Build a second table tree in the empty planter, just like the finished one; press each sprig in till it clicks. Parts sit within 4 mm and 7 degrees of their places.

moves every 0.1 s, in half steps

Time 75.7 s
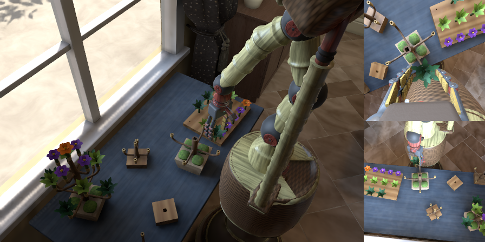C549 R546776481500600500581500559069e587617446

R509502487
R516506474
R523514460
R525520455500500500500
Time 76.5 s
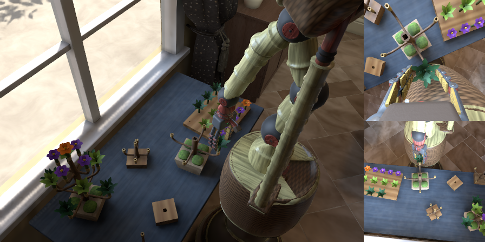C549 R550784472500600500581500559069e585619447

R503516501
R502514499
R504508498
hold
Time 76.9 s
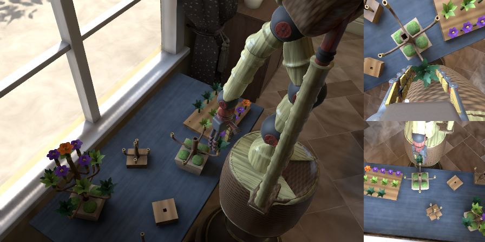C549 R550787472500600500581500559069e581620450

hold
hold
R508506498502500504500
R513514496504500509500e505508497
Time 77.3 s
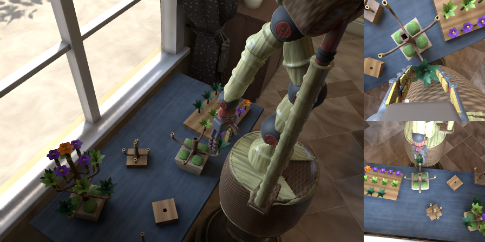C549 R551788471498600501581501559069e581620450

R513516496
R509514496
R505516496
R505520496
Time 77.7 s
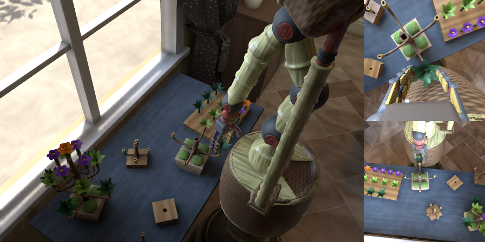C549 R552789471496600503581502559069e582621450

R505520496
R505522496
hold
hold
